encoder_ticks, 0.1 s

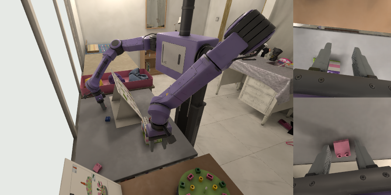R joints 84 44 57 74 -55 -74 -128, 500 -320 20, -21 3 -98, -11 -99 0, 51. L joints 137 38 11 115 -52 -46 -57, 439 300 154, 0 0 -100, 95 -32 0, 47. Torso joints 827. Base. Camera 707 629 667, -46 -72 -53, -84 54 0
3002,2550,2699,2890,1425,1202,592,51,3605,2482,2179,3358,1452,1519,1397,47,827,0,0,2048

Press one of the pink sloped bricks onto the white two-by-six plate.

3002,2551,2699,2890,1425,1202,592,11,3605,2482,2179,3358,1452,1519,1397,47,827,0,0,2048
